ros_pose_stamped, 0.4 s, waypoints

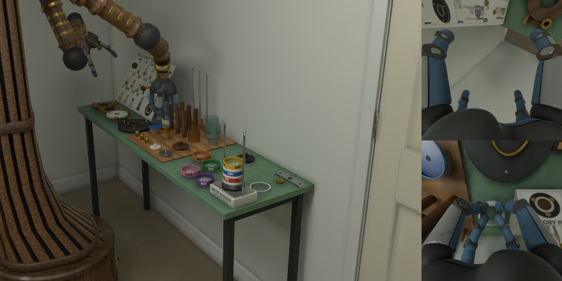R 618 118 58, 0 0 -100, 57 82 0, 26, tips 0 -23 179, 23 0 179, 0 23 179, -23 0 178. L 395 583 245, 39 42 -82, -23 -82 -53, 195, tips 0 110 179, 110 0 179, 0 -110 179, -110 0 179. Base. Camera -201 -2330 951, 37 85 -37, 92 -40 0
right_pose: {position: {x: 0.6185, y: 0.1182, z: 0.0579}, orientation: {x: 0.299, y: 0.954, z: 0.001, w: 0.002}}
right_gripper: {position: 0.0265}
right_thumb: {thumb_x: 0.0000, thumb_y: -0.0234, thumb_z: 0.1789}
right_index: {index_x: 0.0233, index_y: 0.0000, index_z: 0.1788}
right_middle: {middle_x: 0.0002, middle_y: 0.0227, middle_z: 0.1786}
right_ring: {ring_x: -0.0230, ring_y: -0.0001, ring_z: 0.1785}
left_pose: {position: {x: 0.3954, y: 0.5829, z: 0.2450}, orientation: {x: -0.940, y: 0.165, z: -0.162, w: 0.252}}
left_gripper: {position: 0.1954}
left_thumb: {thumb_x: 0.0000, thumb_y: 0.1097, thumb_z: 0.1788}
left_index: {index_x: 0.1098, index_y: 0.0000, index_z: 0.1788}
left_middle: {middle_x: 0.0000, middle_y: -0.1098, middle_z: 0.1788}
left_ring: {ring_x: -0.1098, ring_y: 0.0000, ring_z: 0.1788}
base: {forward: 0.0000, left: 0.0000, turn_left: 0.000}

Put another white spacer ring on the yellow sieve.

right_pose: {position: {x: 0.6184, y: 0.1164, z: 0.0260}, orientation: {x: 0.299, y: 0.954, z: 0.001, w: 0.002}}
right_gripper: {position: 0.0266}
right_thumb: {thumb_x: 0.0000, thumb_y: -0.0231, thumb_z: 0.1785}
right_index: {index_x: 0.0236, index_y: 0.0001, index_z: 0.1789}
right_middle: {middle_x: 0.0002, middle_y: 0.0231, middle_z: 0.1788}
right_ring: {ring_x: -0.0234, ring_y: 0.0000, ring_z: 0.1786}
left_pose: {position: {x: 0.3954, y: 0.5830, z: 0.2448}, orientation: {x: -0.940, y: 0.165, z: -0.162, w: 0.252}}
